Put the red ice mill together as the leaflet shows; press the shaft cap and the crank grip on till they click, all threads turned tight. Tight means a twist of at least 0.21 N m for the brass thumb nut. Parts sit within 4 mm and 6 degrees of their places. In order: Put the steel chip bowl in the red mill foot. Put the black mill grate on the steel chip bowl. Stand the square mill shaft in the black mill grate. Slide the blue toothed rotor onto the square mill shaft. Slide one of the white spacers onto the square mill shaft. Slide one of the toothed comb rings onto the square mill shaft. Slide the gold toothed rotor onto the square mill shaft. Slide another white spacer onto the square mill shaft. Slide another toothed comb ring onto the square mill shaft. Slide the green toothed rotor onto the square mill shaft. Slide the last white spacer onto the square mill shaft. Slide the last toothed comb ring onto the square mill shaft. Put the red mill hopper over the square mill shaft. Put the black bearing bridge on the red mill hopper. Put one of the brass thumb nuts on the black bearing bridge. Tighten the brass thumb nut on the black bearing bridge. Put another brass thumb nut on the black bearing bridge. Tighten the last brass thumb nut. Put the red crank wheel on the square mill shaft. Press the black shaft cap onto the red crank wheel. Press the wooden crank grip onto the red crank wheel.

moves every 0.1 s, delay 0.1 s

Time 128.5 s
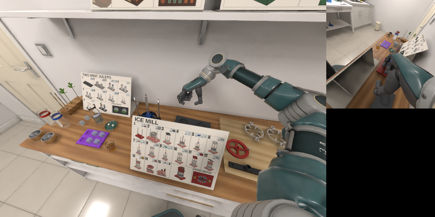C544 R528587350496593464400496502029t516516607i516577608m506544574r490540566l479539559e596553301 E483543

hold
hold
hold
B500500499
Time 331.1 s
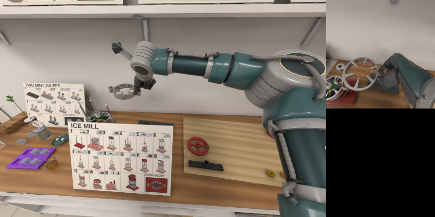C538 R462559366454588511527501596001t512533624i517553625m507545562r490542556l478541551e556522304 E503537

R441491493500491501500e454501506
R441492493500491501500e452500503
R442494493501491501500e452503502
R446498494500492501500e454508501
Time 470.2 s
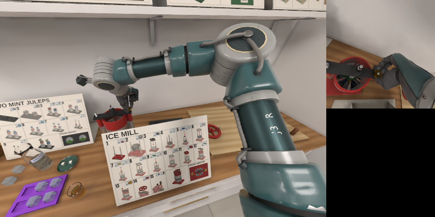C538 R454574353501600501506499600018t513530624i525564625m505561625r490543556l478541551e533512314 E486537

hold
hold
hold
Rt514529488i496484494m500489495
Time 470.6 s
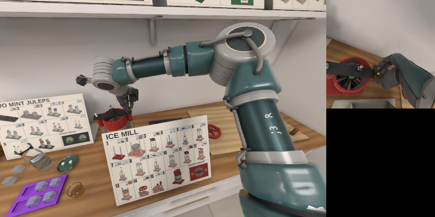C538 R454574353501600501506499600018t513529624i525564625m505561625r490543556l478541551e533512314 E486537

Rt505510498i498495499m500496499
Rt500499500i500501500m500501500
R497500498t501499500m500501500
Rt502499500i501502500m500502500
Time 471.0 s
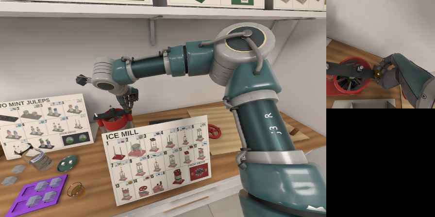C538 R454574353500600501507499600020t511528624i524564625m505562625r490543556l478541551e533512313 E486537

Rt502499500i501503500m500502500
Rt502495499i500506500m500506499r500499501l500499501
Rt503494500i499506501m501508500r500499504l500499504
Rt503496500i499503500l500499503
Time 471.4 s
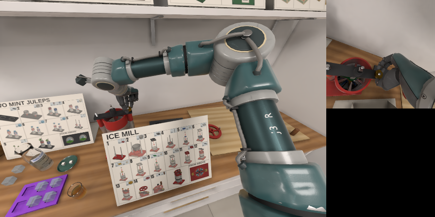C538 R454574352500600501507499600027t512525624i525568625m505566625r490542556l478541551e533512313 E486537

Rt502499500i499501500m501503500r500499507l501499506
R500500499500499500500t501501500l501499504
R500500499500493500500m500499500r500499505l501499504
R499500499500484500500r500500502
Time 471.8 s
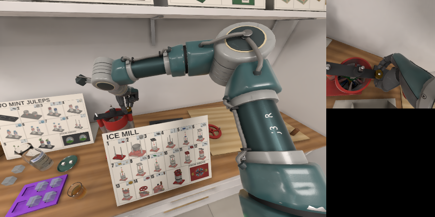C538 R454574352500600501507499600035t515521624i524571625m506572625r490541564l479539558e533512313 E486537

R500500499500471500500r500500501
R500500499500461500500e534515505
R500500499500455500500
R500499499501456500500
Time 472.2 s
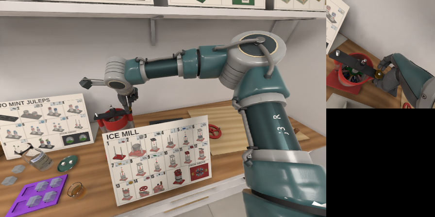C538 R454574352501600500470500596034t515522624i524571625m506571625r490541566l479539559e543516315 E486537

R499499499501465501500e523521506
R499499499500476501500
R499500498500487500500
R499500498
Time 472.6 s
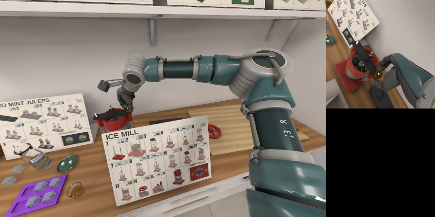C538 R454574352500600501428499569034t515522624i524571625m506571625r490541566l479539559e552523317 E486537

hold
Rt500502500i500498500m500498500
Rt500504500i500496500m500495500
hold
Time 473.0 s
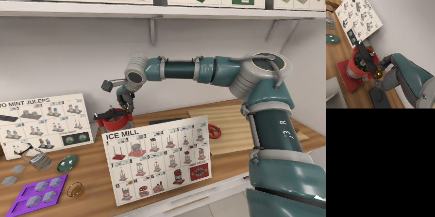C538 R454574352500600501425499566034t515522624i524571625m506571625r490541566l479539559e553524317 E486537

Rt500503500i500496500m500495500
Rt500503500i500496500m500495500
Rt500503500i500496500m500495500
Rt500499500i500501500m500499500
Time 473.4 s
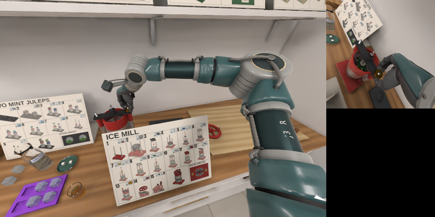C538 R454574352500600501425499566024t515526624i524566625m506565626r490541566l479539559e553524317 E486537

Rt501513496i499494498m500494497r500500499l500500499
Rt503527491i498487496m500488494r500500497l500500498
Rt504536485i498482494m499483492l501500497
R499499499500501500500t504534486r500500497
R499499499500508500500t504534485i497481493m499483492r500500497l501501497
R499500499500515500500
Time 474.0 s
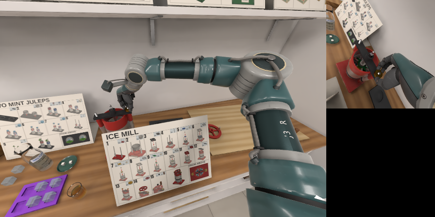C538 R454574352500600501425500567019t515529624i524564625m505562625r490540563l479539557e553524317 E486537

R499500498500519500500t505534485r500500497l500500498e490487496
R499500499500519500500l500500498
R499500499500512500500t509534485i497483494r500501497l500500498
hold
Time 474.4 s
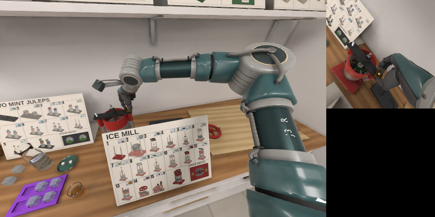C538 R454574352500600501443499582019t510529623i524563625m505563625r490540559l479539554e550520316 E486537

Rt513535485m500482492r500501498l500501499
hold
hold
Rt513535484r499501499l500501499
R500500499500505500500
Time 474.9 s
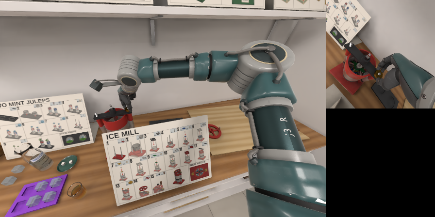C538 R454574352500600501445499584019t510529623i524563625m507563625r490541557l478541552e549519316 E486537

R500500499500511500500t514535484m499481491r500501499l500501499
R499500499500515500500
R499500499500516499500
R499500498500513499500t516536484r500501500
